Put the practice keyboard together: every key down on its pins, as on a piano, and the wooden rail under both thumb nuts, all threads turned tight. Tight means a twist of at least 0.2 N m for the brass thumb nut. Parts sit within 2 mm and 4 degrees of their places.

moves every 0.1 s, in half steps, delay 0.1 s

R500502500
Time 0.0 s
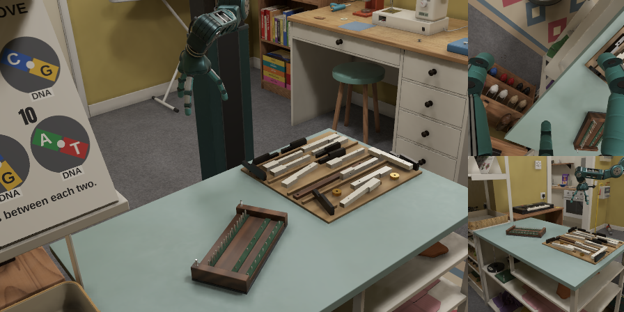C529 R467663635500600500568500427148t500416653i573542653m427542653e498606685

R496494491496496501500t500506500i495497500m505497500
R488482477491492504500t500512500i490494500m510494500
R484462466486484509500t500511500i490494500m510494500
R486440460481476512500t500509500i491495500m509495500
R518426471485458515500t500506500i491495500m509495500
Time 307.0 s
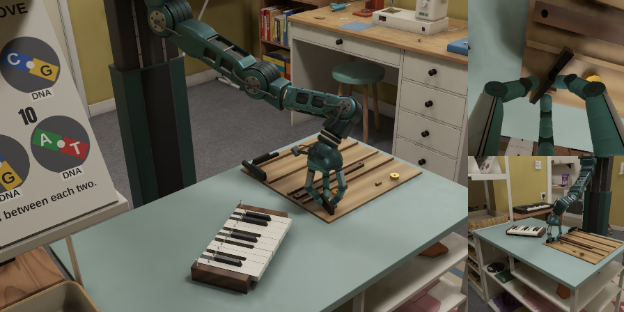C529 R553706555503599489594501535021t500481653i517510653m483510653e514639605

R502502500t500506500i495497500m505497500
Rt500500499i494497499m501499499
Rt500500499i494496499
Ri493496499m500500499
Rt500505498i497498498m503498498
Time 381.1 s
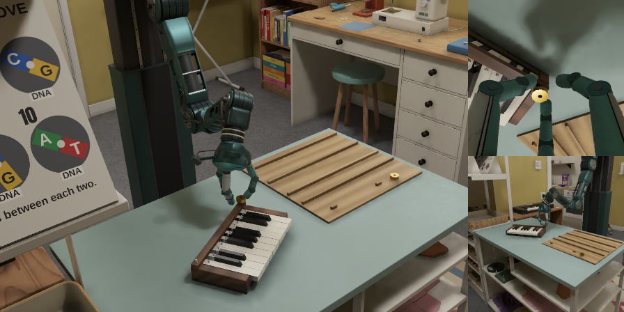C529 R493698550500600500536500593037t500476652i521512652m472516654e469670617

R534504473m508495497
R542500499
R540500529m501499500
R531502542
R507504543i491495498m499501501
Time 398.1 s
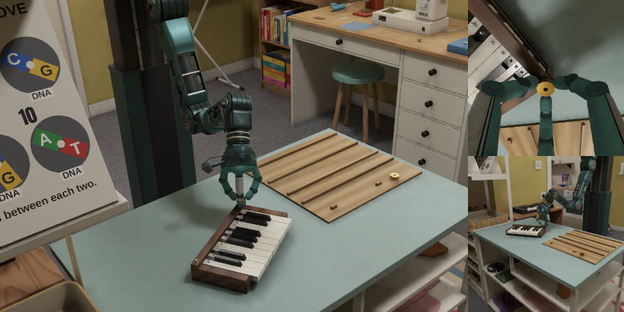C529 R496700551500600500491500600025t500479651i518510651m482510651e467672621

Rt500521490i476486485m524486485
Rt500520490i476486484m524486485
Rm523487485
hold
R500502500500506500500
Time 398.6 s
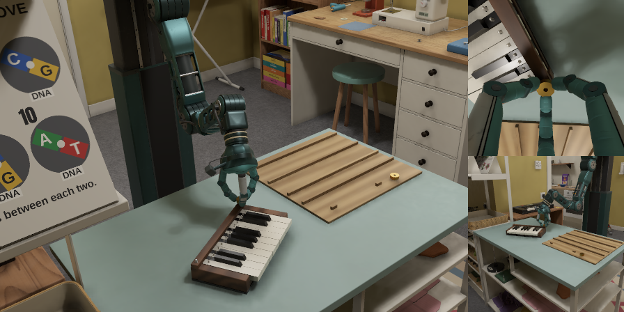C529 R496700550500600499484501599019t500482651i515509650m485509650e466672621

R500502500502544500500
R500502500502586500500
R500502500500610500500
R500502500500606500500
R500502500500570500500
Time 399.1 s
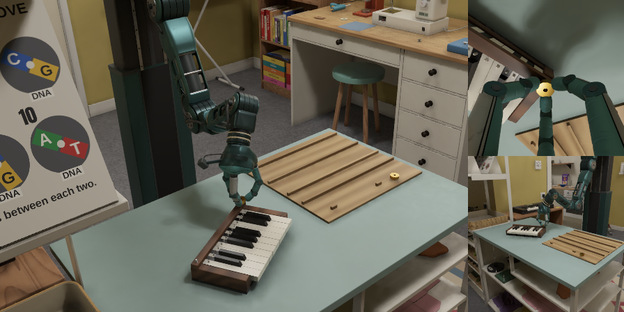C529 R496700551501600500548500587019t500482651i515509650m485509650e472669617

hold
hold
hold
R500502500500532500500
R500502500500560500500
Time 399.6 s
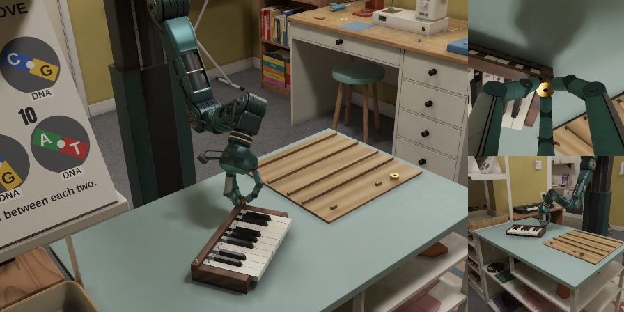C529 R496700551501600499564500577019t500482651i515509650m485509650e474668615

R500502500500550500500
hold
hold
hold
R500502498t500510495i488493493m513493493
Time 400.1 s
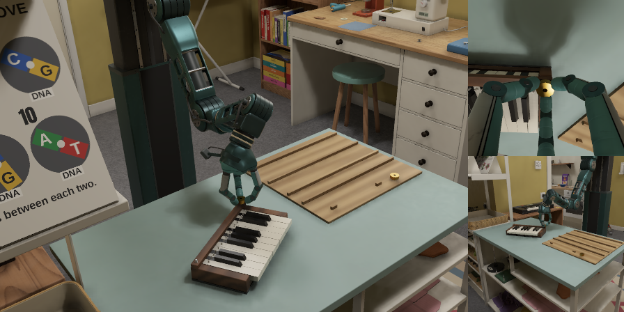C529 R496700551500600499579500562019t500481651i515508650m484509650e475666613

Rt500499500i500500501m501500500
R500502498502480500500i501501500m499500500
R500502498502442500500t500499500
R500504498502412500500
R500502498500400500500
R500502498498400500500
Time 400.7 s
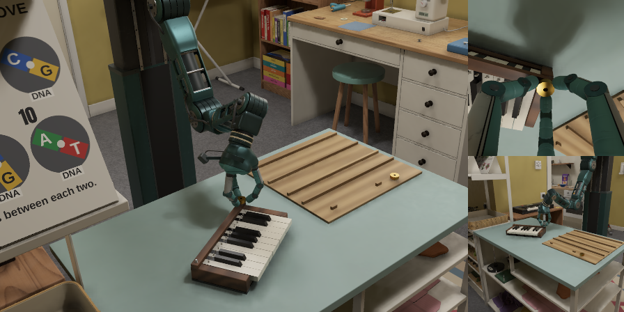C529 R496700550500600501545499589024t500479652i517510651m483510651e471669617

R500502500498398500500
R498502498500420500500t500503501i503502502m496502502
R498502498500458498500
Rt500501500i498499500m502499500
Rt500510495i484491493m516491493
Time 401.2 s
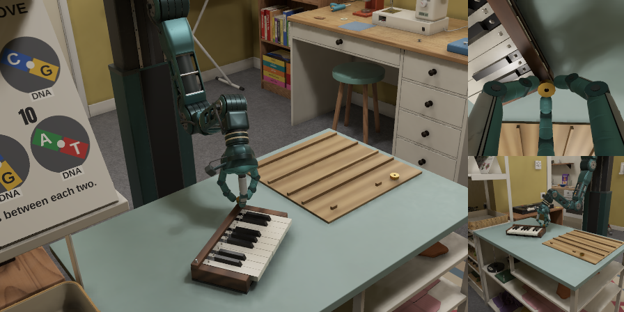C529 R496700550500600501483499599027t500481652i520511652m480512652e466672620

Rt500518489i474485484m526485484
Rt500521488i473485482m527485482
Rt500520489m526485483
Rt500519490
R500500502500524500500
R500500502500568502500
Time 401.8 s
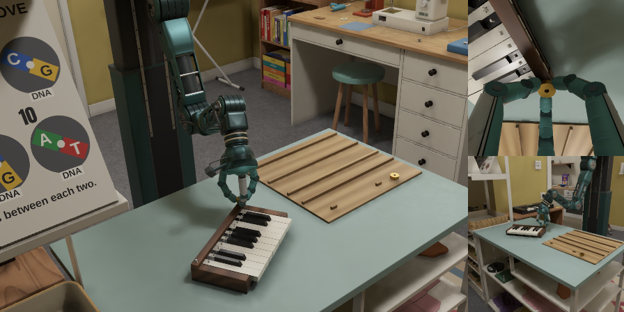C529 R496700550500600501485499599019t500483650i516509651m484509651e467671620

R502500502500576502500
R502500500498548502500
hold
hold
hold
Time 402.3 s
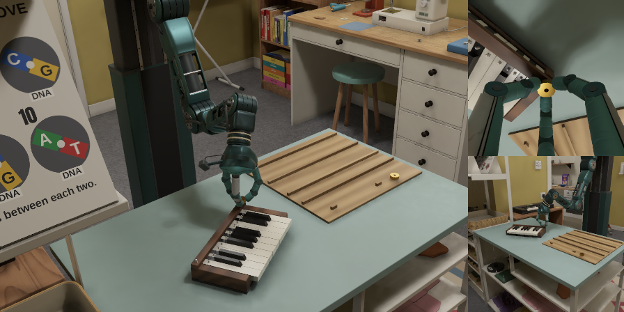C529 R496700550499600500523500597019t500483651i516509651m484509651e470670619

Rt500510495i487492493m513492493
Rt500499500i499500500m501500500
Ri501500500m499500500
Rt500499500i501501500m499501500
Rt500498500m499501500
Ri501500499
Rm499500499
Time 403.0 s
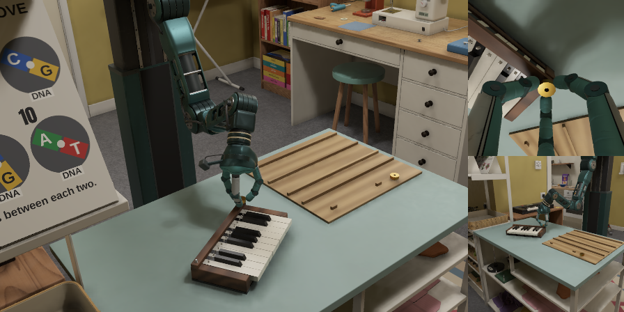C529 R496700550499600500524500597025t500479651i519511651m482511651e470670619

hold
R500500500
R500496500
R500488500
R500482500
R500482500t500499500i501501501m499501501
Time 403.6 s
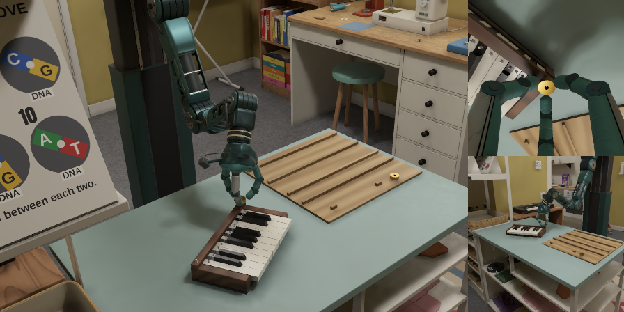C529 R496697550499600500524500597026t500479651i519511651m481511651e470670618

Rt500498500i502501501m498501501
Rt500497501
Ri502501501m498501501
Rt500498501
R500492500t500501500i499499500m501500500
R500472500t500500501i500500501m500500501
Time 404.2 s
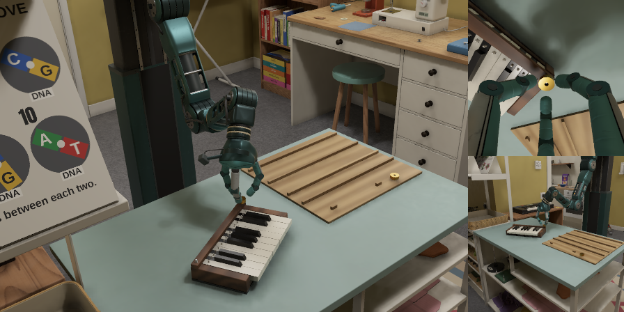C529 R496695550499600500524500597031t500476652i521512652m479512652e471669617

R508448503500498498500t500497500i502501500m498501500
R520430506500494498500i503502500
R543420513502486500500m498501500
R574418524502476500500
R600422532500470500500t500502499i497498499m502499499
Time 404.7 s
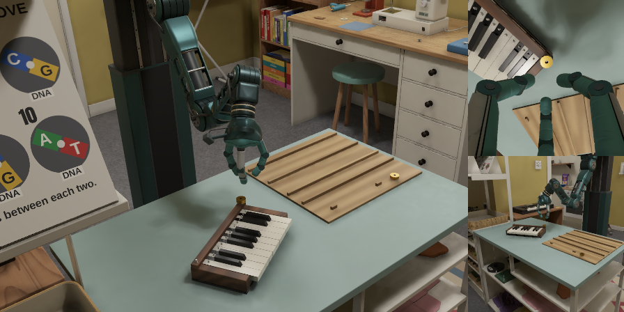C529 R504677553500600500514500599036t500473652i523513652m478513652e479664611

R610426537500466500500t500510497i487493495m512493495
R614430537500464500500t500501500i499500500m501500500
R615434537502464500500t500507498i491495496m510495496
R619440537502462500500t500497502i505503503m495503503
R621444539500462498500
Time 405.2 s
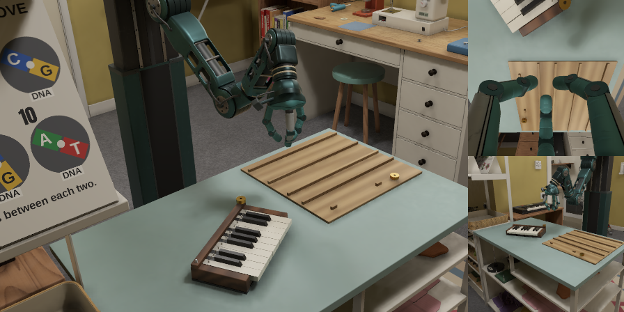C529 R534659562499600501483499599020t500480651i515509650m485509650e498651608

R623452540500462498500
R627458542500460498500
R629464542500460498500
R629472542500460498500
R629482540500460498500
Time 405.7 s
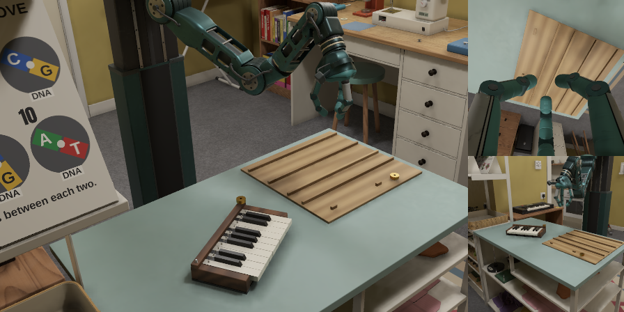C529 R566648573499600501450499587031t500476652i521512653m479512653e515635612

R629490540500460496500
R621496537500462496500
R608500534498466496500
R592502529498470496500
R579502522498476496500
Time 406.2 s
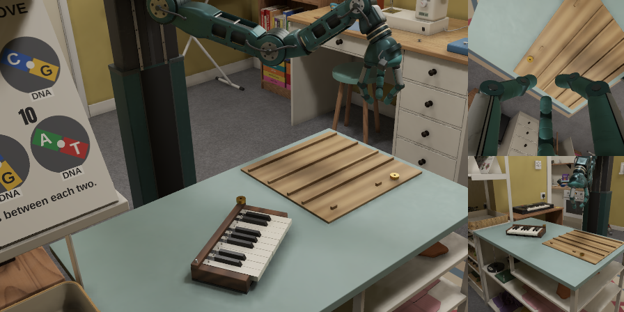C529 R595647582499600501425499566031t500476652i521512653m479512653e527616617

R563502517500482498500
R547502514500486498500
R530502506500490496500
R514504499
R504504496
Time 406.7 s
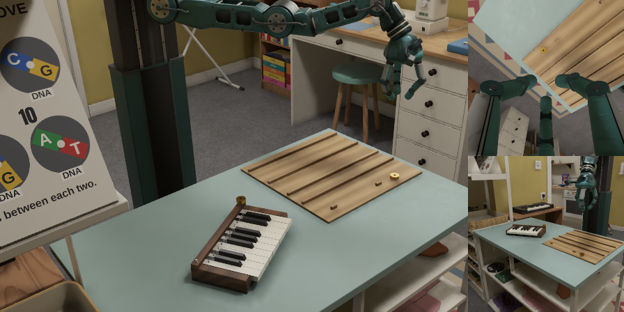C529 R606646586500600501418500557031t500476652i521512653m479512653e531601619

hold
hold
R500502500
hold
R500508500
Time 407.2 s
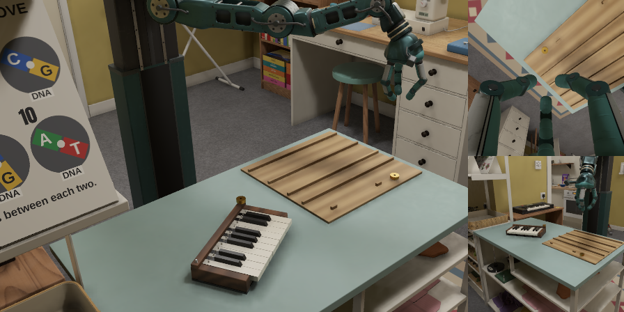C529 R606647586501600501418500557031t500476652i521512653m479512653e531601619

R500516500e502508500
R500528500e502520500
R500538500e502532500
R500546500e502540500
R500550500e500542500
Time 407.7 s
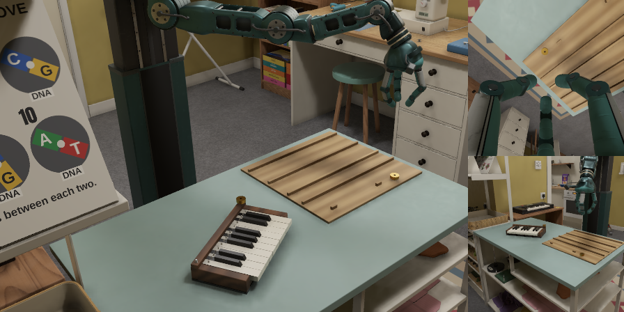C529 R606654586501600501418500557031t500476652i521512653m479512653e531608619

R500544500e502538502
R498540500e502536500
R498532500e502530500
R500530500e502524500
R500532500e502526500
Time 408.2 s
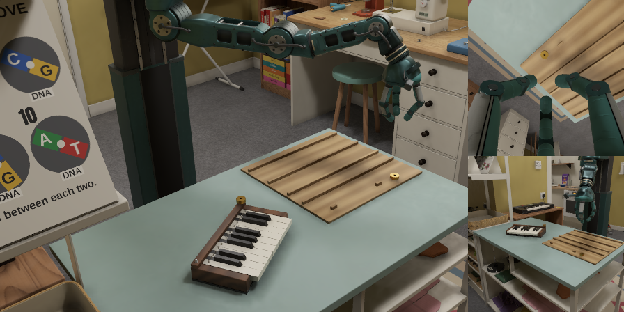C529 R606663585501600501418500557031t500476652i521512653m479512653e530617619

R500534500e502528500
R500534500e502530500
R500536500e502532500
R500538500e500534500
R500538500e502534502
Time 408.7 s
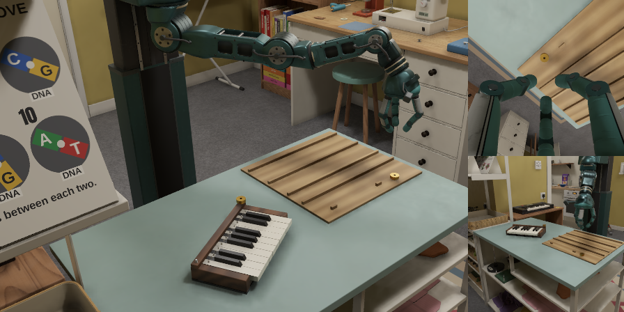C529 R606672585501600501418500557031t500476652i521512653m479512653e531626619

R500538500e502534500
R500540500e500536500
R500540500e500536500
R500540500e502536502
R498538500e502536500
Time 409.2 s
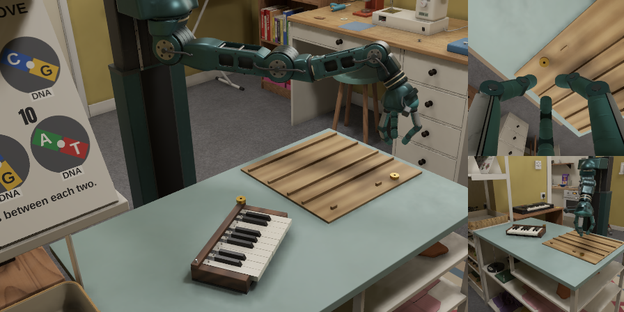C529 R606682585501600501418500557031t500476652i521512653m479512653e531635619

R498532500e502530500
R500528500e502524500
R500532500e502526500
R500536500e502530500
R500538500e502532500
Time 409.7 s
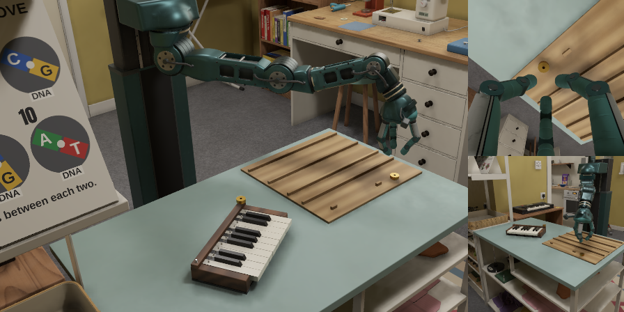C529 R606690585501600501418500557031t500476652i521512653m479512653e530643619

R500534500e502530500
R500536500e502532500
R500538500e502534500
R500540500e500536500
R500532500e502530500
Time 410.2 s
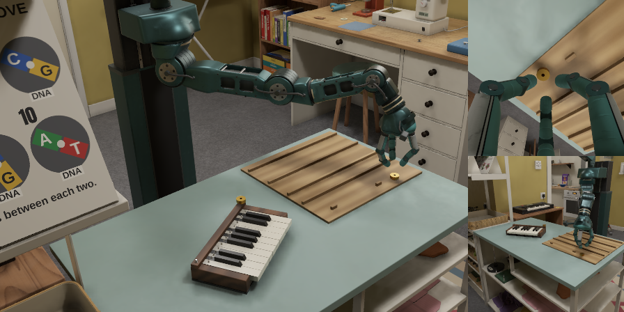C529 R606699585501600501418500557031t500476652i521512653m479512653e531653619

R500522500e502524500
R500512500
hold
hold
hold
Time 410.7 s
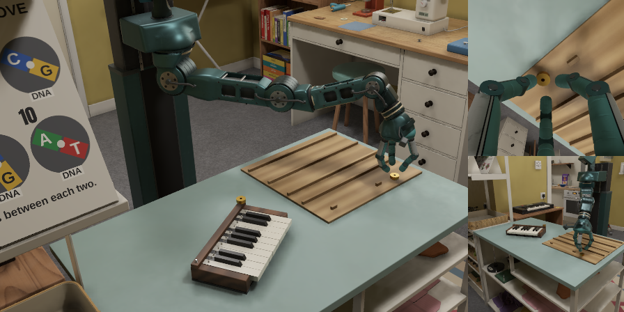C529 R606701585501600501418500557031t500476652i521512653m479512653e531656619

hold
R500512500500500502500
R498520500
R498526500498502502500
R498528500
R500524500
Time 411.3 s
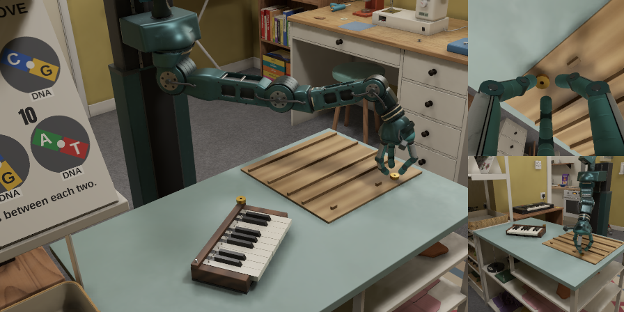C529 R606705585500600500418500558031t500476652i521512653m479512653e531658619

R500522500
R500518500
R500516500
R500510500
R500508500
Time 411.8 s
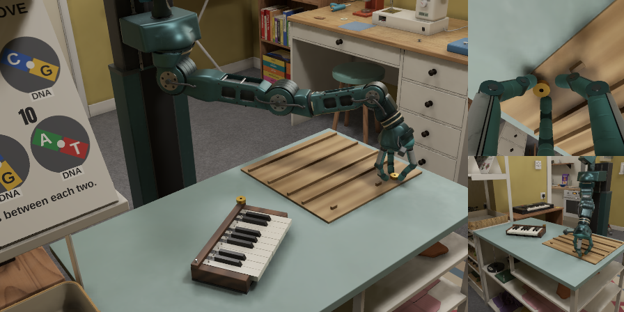C529 R606709585499600500418500558031t500476652i521512653m479512653e530659619

hold
Rt500503500i497498500m503499500
Rt500505500i495497500m504497500
Rt500505500
Rt500499500i495497500m500500499
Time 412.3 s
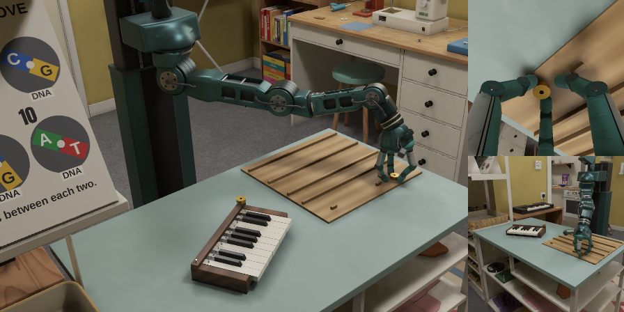C529 R606710585500600500418500558026t500478653i518510653m481511653e530660619

Rt500499499i495497499m500500499
Ri495497499
Ri495497500
hold
Ri496498500
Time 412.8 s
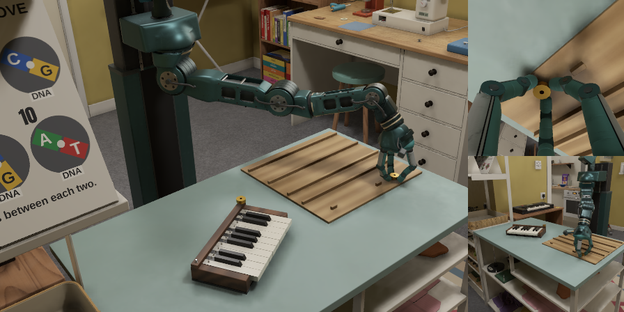C529 R606710585499600500418500558023t500477652i511507653m480512652e530660619

Rt500503499i497498498m504498499
Rt500506498i493496496m508495497
Rt500507497i493496495m509495496
hold
Rt500506498i494497496
